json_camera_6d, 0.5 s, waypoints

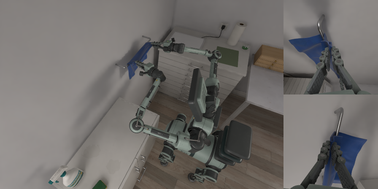R 97 -420 1201, -82 -30 49, 18 68 71, 5. L -30 -232 1064, -62 -48 62, -14 -71 -69, 4. Camera 1901, -1 -60 -80
{"right": {"position": [0.097, -0.420, 1.201], "rotation": [0.549, -0.673, 0.496, 0.183, 0.676, 0.714], "gripper": 0.005}, "left": {"position": [-0.030, -0.232, 1.064], "rotation": [-0.771, 0.516, -0.373, -0.144, -0.711, -0.688], "gripper": 0.004}}

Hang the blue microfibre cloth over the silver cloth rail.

{"right": {"position": [0.101, -0.378, 1.256], "rotation": [0.549, -0.675, 0.492, 0.164, 0.665, 0.729], "gripper": 0.005}, "left": {"position": [-0.024, -0.189, 1.119], "rotation": [-0.772, 0.513, -0.375, -0.127, -0.702, -0.700], "gripper": 0.000}}
